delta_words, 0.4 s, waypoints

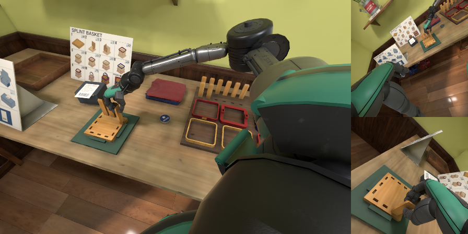R -230 449 449, -6 100 1, -97 -6 24, 12, tips 14 33 124, 23 61 125, 5 60 125, -10 43 56, -22 42 51. L -561 77 -156, -1 100 -1, -9 -1 -100, 96, tips 15 12 123, 21 -106 124, 4 -106 125, -13 -107 122, -28 -104 102. Base. Head -44 45. Camera 564, 3 73 68, 100 -4 0

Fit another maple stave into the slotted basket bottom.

R up 11 open 7t501496500i501502500m501503500r500498506l500499506 L right 0 B500500500
